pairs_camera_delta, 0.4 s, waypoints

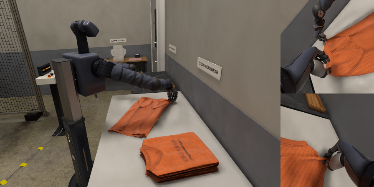R 282 59 1621, 0 93 38, 64 -29 71, 1, tips 16 33 124, 22 47 125, 8 49 126, -12 47 122, -28 49 109. L 28 -44 1653, 5 93 35, -96 -5 28, 20, tips 15 -29 124, 21 -64 125, 4 -65 125, -13 -65 122, -27 -67 110. Base. Camera 1499, -5 -93 -36

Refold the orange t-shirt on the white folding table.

R: position x=+8 y=+1 z=-4 rotation rx=+0.0 ry=+0.9 rz=+0.4 grip=-1 thumb thumb_x=+3 thumb_y=+31 thumb_z=-13 index index_x=-3 index_y=-16 index_z=-8 middle middle_x=-3 middle_y=-10 middle_z=-6 ring ring_x=+0 ring_y=+0 ring_z=+0 little little_x=+0 little_y=+0 little_z=+0 | L: position x=+0 y=+0 z=+0 grip=+1 thumb thumb_x=+0 thumb_y=+0 thumb_z=+0 index index_x=+0 index_y=+0 index_z=+0 middle middle_x=+0 middle_y=+0 middle_z=+0 ring ring_x=+0 ring_y=+0 ring_z=+0 little little_x=+0 little_y=+0 little_z=+0 | base forward=+0 left=+0 turn_left=+0.0
